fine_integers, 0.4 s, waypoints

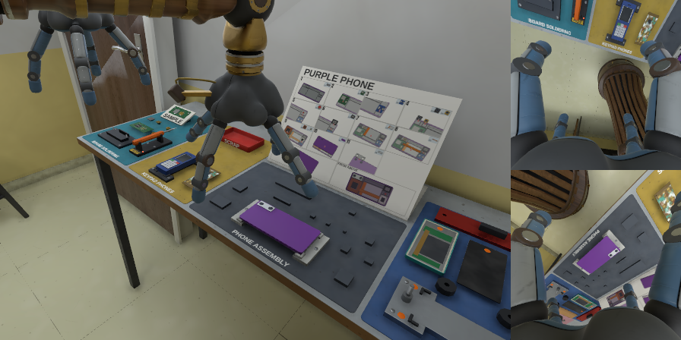R 444 -112 169, 0 0 -100, 92 -38 0, 195, tips 0 -110 179, 146 0 158, 0 110 179, -146 0 157. L 523 267 269, 0 0 -100, 61 -79 0, 195, tips 0 110 179, 110 0 179, 0 -110 179, -110 0 179. Camera -20 -267 469, 82 23 -53, 29 -96 3
44435,-11228,16897,-26088,-17468,20,19540,0,-11006,17904,14595,3,15755,-15,10979,17888,-14601,2,15750,52304,26728,26902,29694,10182,-51,19540,0,10975,17883,10978,0,17881,-2,-10982,17879,-10983,2,17879

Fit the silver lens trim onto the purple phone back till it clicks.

done
